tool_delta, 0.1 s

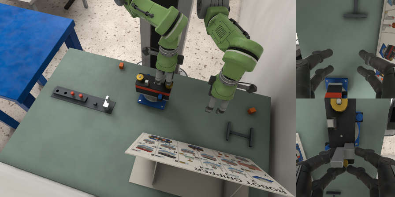R 64 658 449, 1 100 -4, 29 4 95, 32, tips 19 -24 147, 18 24 147, -18 9 142, -18 -8 143. L 235 654 345, 0 100 0, -30 0 -95, 48, tips 18 32 147, 18 -32 147, -18 -32 147, -18 32 147. Base. Camera 1603, 0 88 48, 100 1 0

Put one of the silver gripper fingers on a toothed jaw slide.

R500500495500500500503t500498500i500502500m500504500r500496500 L500500500500500500501t500500500i500500500r500500500 B500500500
